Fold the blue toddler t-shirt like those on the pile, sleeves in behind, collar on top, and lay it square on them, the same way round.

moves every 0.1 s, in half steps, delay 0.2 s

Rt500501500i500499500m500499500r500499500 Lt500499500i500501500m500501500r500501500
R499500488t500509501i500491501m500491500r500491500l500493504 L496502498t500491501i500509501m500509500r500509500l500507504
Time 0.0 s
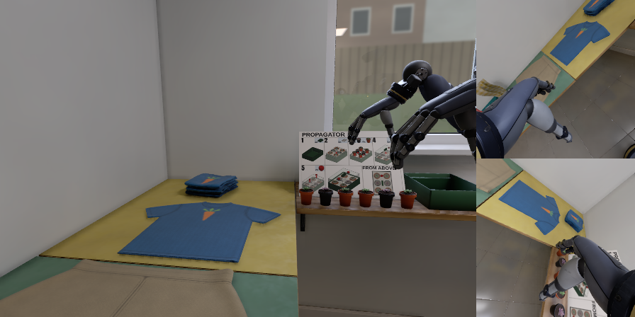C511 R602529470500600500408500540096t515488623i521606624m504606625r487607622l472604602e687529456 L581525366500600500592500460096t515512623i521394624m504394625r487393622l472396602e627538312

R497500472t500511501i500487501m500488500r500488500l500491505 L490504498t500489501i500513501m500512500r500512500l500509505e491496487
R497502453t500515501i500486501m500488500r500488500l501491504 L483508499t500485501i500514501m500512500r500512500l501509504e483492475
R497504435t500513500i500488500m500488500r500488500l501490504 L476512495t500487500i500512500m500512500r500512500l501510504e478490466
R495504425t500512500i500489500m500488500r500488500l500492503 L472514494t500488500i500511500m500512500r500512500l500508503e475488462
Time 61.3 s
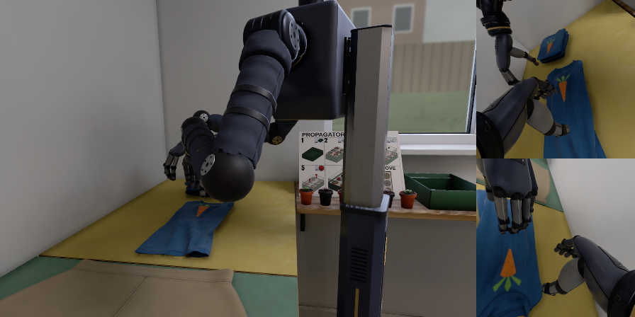C511 R447562508500600500431500427076t515501624i521592626m504592625r488593622l472594607e535528550 L471566473500600500513500401076t515499624i521408625m504408625r487408622l473408608e494530374

R489528438500466500500 L518530508500524500500
R490532440500466500500 L515530507502522501500
R495534445499466502500 L509532504500520500500
R497536450499468502500e465480475 L505532502501518498500
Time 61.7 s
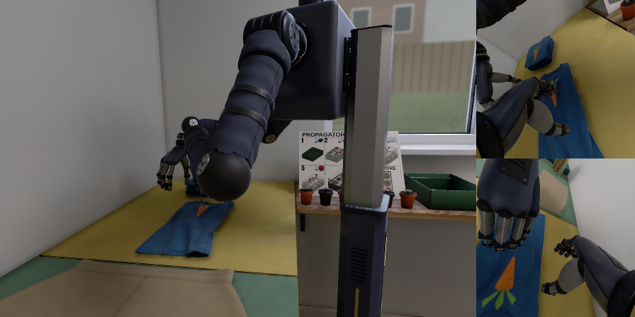C511 R444568495501600500453500412076t515501624i521592626m504592625r488593622l472594607e526526542 L475572475500600499495499400076t515499624i521408625m504408625r487408622l473408608e492530375

R499540460500474500500e465474486 L504532502501512498500
R497540472500480500500e473478488 L500534500500506500500
R500540480500486500500e480486486 L500534500
R500540485500492500500e484490486 L502532501500502500500
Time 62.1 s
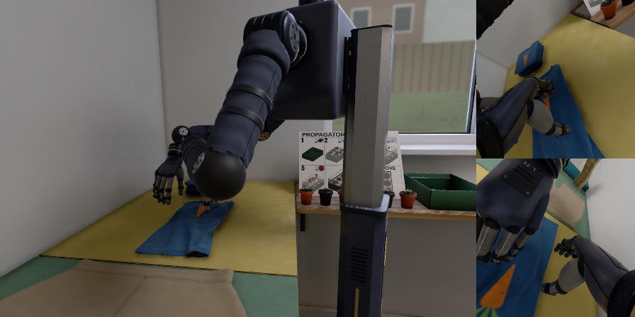C511 R444577485500600500473500404076t515501624i521592626m504592625r488593622l472594607e519522537 L476580475500600500484500401076t515499624i521408625m504408625r487408622l473408608e491531376

R501538487498494499500e488490488 L502526501
R500532491497494501500e487490490 L500522500
R501526494499496502500e491492491 L500518500500502500500
R502520496500498500500e494496493 L502514501
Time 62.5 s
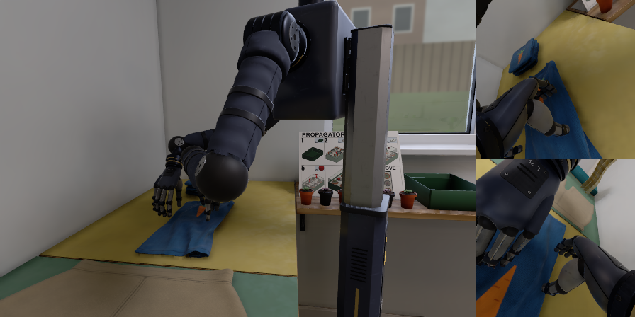C511 R444585482501600500480500402076t515501624i521592626m504592625r488593622l472594607e516519535 L476586475500600500482500402076t515499624i521408625m504408625r487408622l473408608e492532377

R501510498500498500500
L500502500
hold
hold
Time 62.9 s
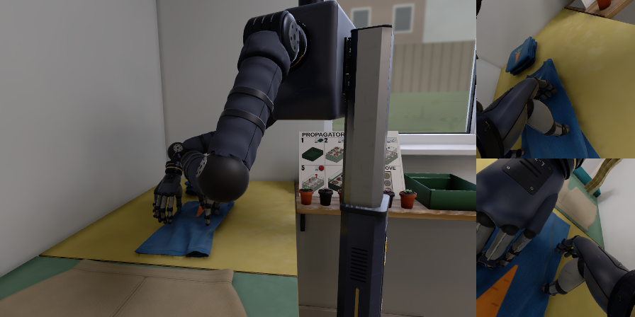C511 R444589481500600500482500402076t515501624i521592626m504592625r488593622l472594607e515519533 L476588475500600500481500402076t515499624i521408625m504408625r487408622l473408608e492532377

L500500500
R502508501 L500508500
R502514501 L501518498
R500514500 L503520499
R500510500 L500518500
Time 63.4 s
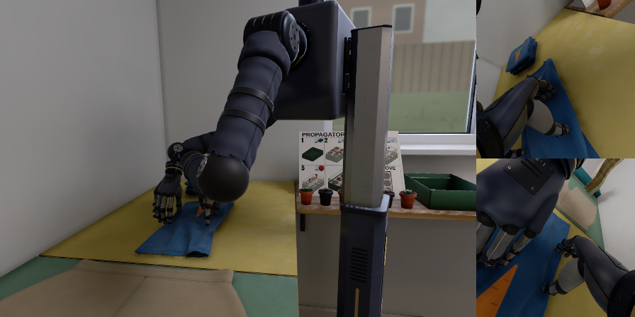C511 R444590481500600500482500402076t515501624i521592626m504592625r488593622l472594607e515519533 L476590475500600500481500402076t515499624i521408625m504408625r487408622l473408608e492532377

L500512500
R500502500
R500504500 Li500499500
R500504500 L500504500
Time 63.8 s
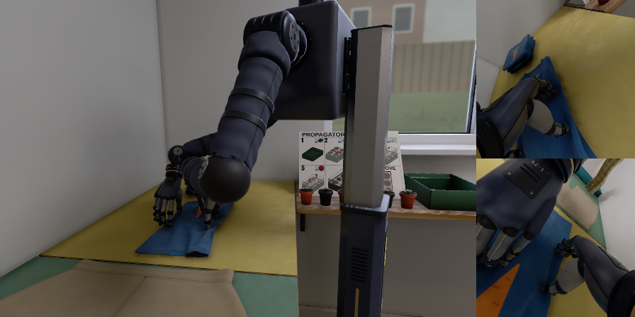C511 R444591481500600500482500402076t515501624i521592626m504592625r488593622l472594607e515519532 L476593475500600500482500402076t515499624i521408625m504408625r487408622l473408608e493533378

R500504500 L500506500
R500504500
L500506500
R500504500 Li501499500
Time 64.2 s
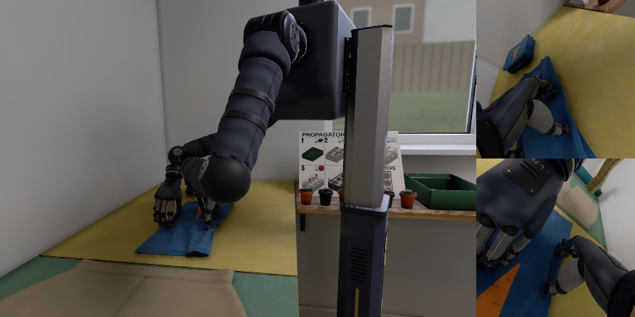C511 R444592481500600500482500402076t515501624i521592626m504592625r488593622l472594607e515519531 L476593475500600500481500402076t515499624i521408625m504408625r487408622l473408608e493533378

hold
R500504500 L500508500
hold
Rt501501500 Li500499500m500498501
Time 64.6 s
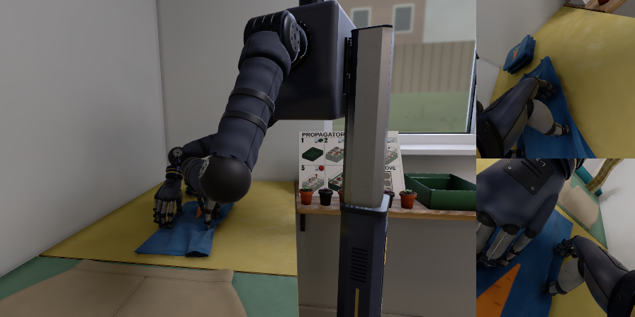C511 R444593481500600500482500402076t515501624i521592626m504592625r488593622l472594607e515519531 L476593475500600500482500402076t515499624i521408625m504408625r487408622l473408608e493533378

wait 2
R502496501
R504494500i501501499
R507496499e502496519 Lt500498501i500498500m500497501
R509498500e502494521
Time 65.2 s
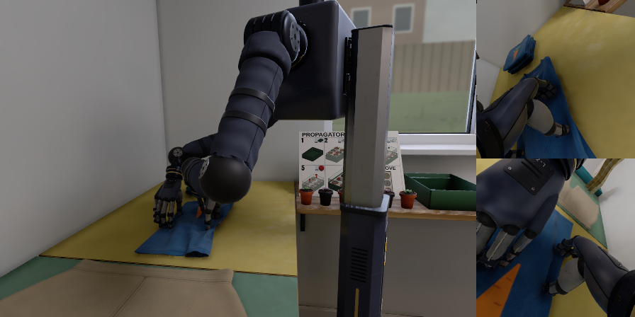C511 R444592481500600500482500402076t515501624i521592626m504592625r488593622l472594607e515520532 L476593475500600501482501402076t515499624i521408626m504408625r487408622l473408608e493533378

R506502501e500496513
R502506501e498496504 Li500499499
R499506502 Lt500498500i500501500m499500500r500505500l499503501
L501508498t500493500i500503500m500502500
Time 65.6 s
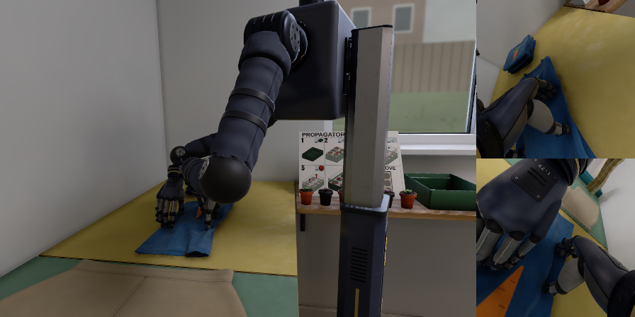C511 R446592480500600500482500402076t515501624i522593625m504592625r488593622l472594607e515519534 L476593475500600500482500402076t515499625i521407626m504408625r487408622l473407608e493533378

Lt500490500i500505501m500503500l500503501
Lt500491500m500503500r500502500
Rt500500501 Lt500495500m500503500r500503500l500500499
Lt500498500m500503500r500503500l499501499
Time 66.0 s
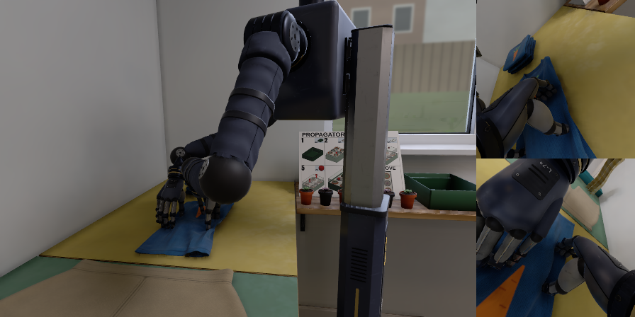C511 R446593481500600500482500402076t515502624i522593625m504592625r488593622l472594607e515519534 L476593475500600500482500402071t515495625i521409626m504409625r487412622l473413610e493533378

Rt500499500 Lt500499500i500502500r500503500l499501499
Lt501500500l499499499
Ll499497498
Li500501500l499497498
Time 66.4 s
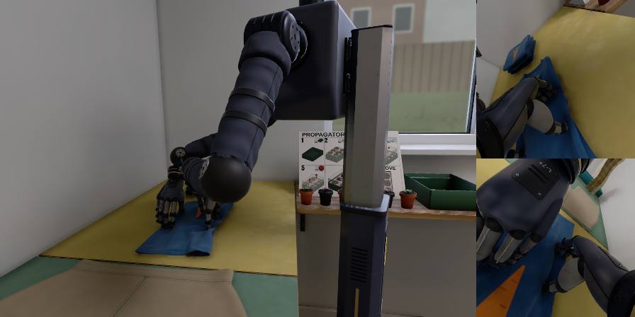C511 R446593481500600500482500402076t515501625i522593625m504592625r488593622l472594607e515519534 L476593475500600500482500402070t515495624i521410626m504410625r487416622l473418611e493533378

Lt500501500l499497498
Ll499497498
R499504502 Ll499497498
Ll499496498
R498504499t499500500 Ll499496498
R498506499 Ll499496498
Ll499497498
R499506502 Ll499497498
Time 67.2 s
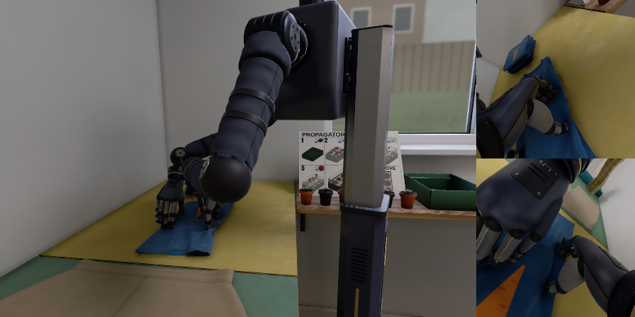C511 R446593481500600500482500402076t515501624i522593625m504592625r488593622l472594607e515519534 L476593475500600500482500402070t515495624i521410626m504410625r487416622l473418611e493533378

L499510497l499497498
Ll499496498
L500508496l499496498
Ll499496498
Ll499496498
R500508500 Ll499497498
Ll499497498
Ll499497498
Ll499496498
R499506502t500505500i499493501m500495501r500495500l500496502 Lt501495500i500503500m500503500l499496498
Lt501487500i500508500m500506500l499496498
R499508502m500495500r500495500 Lt501478499i500512500m500508500r500501500l499497498
